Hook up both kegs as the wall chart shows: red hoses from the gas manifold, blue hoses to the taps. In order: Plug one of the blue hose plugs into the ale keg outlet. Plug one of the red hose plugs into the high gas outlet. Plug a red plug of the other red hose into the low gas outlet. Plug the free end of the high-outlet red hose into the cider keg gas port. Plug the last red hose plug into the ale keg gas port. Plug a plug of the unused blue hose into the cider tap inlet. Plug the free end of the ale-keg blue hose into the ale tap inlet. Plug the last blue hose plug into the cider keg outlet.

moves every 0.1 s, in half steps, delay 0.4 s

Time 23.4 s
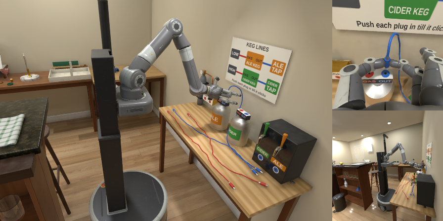C528 R618641589590526535537500407008t500482658i530593677m500513661r470593677e513536580

R500512500499500496500
R499510503
R499510503501500497500
R500510500
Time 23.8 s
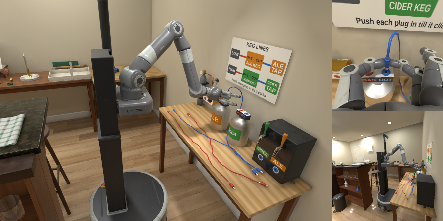C528 R618644589590525535537499407008t500482658i530593677m500513661r470593677e515538581

R501510497
R500508500
R498508501
R500508500
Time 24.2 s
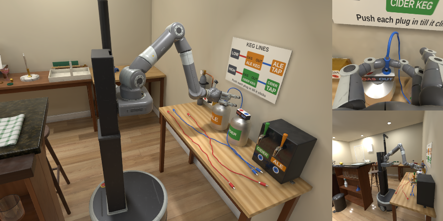C528 R618646589591523535537499407008t500482658i530593677m500513661r470593677e517541582

R499510498
R499510498
R502510499t500513492i500501499m500479487r500501499
R502510499t500515491m500476485
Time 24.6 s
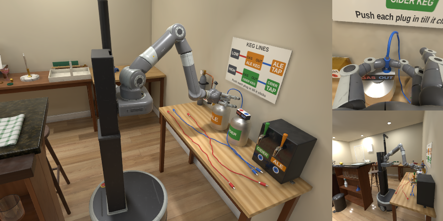C528 R618648589591523535537499407007t500482657i530593677m500513661r470593677e518543583

Rt500517489m500473481
Rt500519488m500470479
Rt500521486m500468476
Rt500522485m500467474
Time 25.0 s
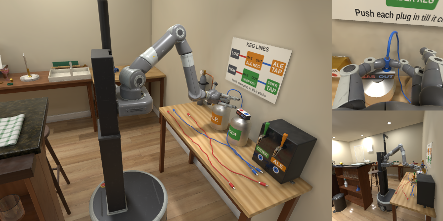C528 R618650589591522535537499407007t500482657i530594677m500513660r470593676e519544583

hold
R499504498
R499508498
R499512498e502512510
R499516498
